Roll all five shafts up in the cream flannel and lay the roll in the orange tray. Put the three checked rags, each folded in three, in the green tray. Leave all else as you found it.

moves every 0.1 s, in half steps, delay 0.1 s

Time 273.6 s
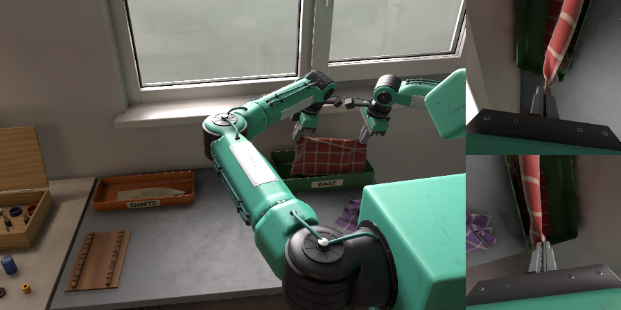C531 R602665531488594531493468595002e686613463 L545658527479593529505531405002e490608445

R502526482496500499500 L500526479496500499500
R502520488496500499500 L500520485
R501508492 L501510492498500499500
R499502496
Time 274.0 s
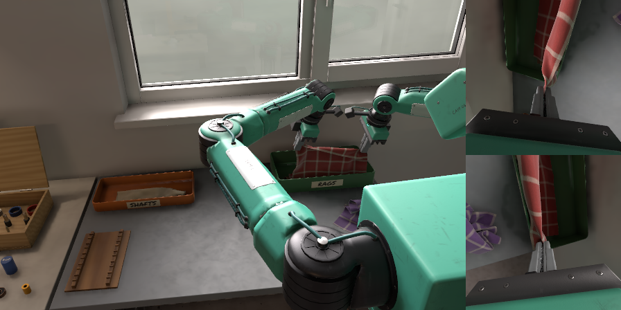C531 R602671527489595528493471595002e687616463 L545665523479594527506529404002e488612444

hold
hold
hold
hold
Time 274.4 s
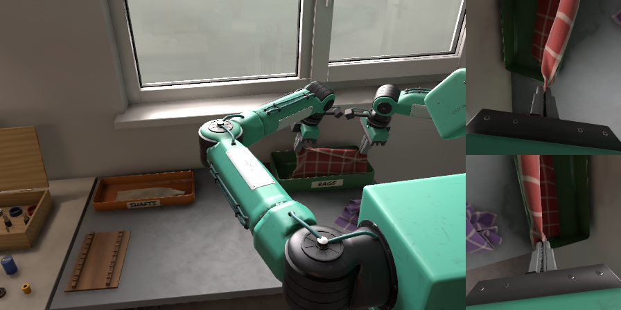C531 R602671527489595528493471595002e687616463 L545665522479594526506528404002e488612444

R501504503e496496501 L501506504
R503512509502500501500e493502502 L505514512502500501500e517506507
R506520521 L507522519
R509526526502500501500 L507524523
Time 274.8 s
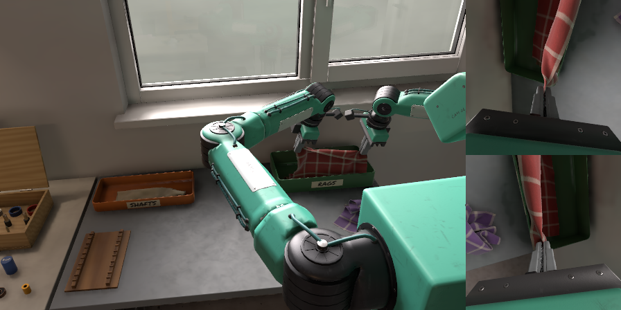C531 R602673528489595528493471595002e687616463 L545667524479594527506528404002e490613445

R506532527 L505532525502500501500
R502530526502500501500 L502528526
R500528527 L500528527504500499500
R497526529504500501500 L500526527
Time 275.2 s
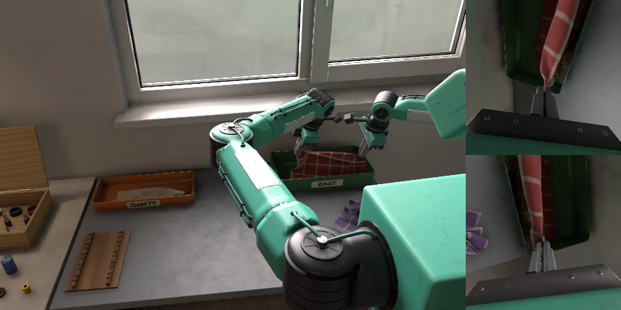C531 R604680535489595529493470595002e685620464 L547673530479594527506529404002e494616447

R495526528 L497528529
R497526529 L497528529502500501500
R497526530504500499500 L497526530504500501500
R497528530 L495524530
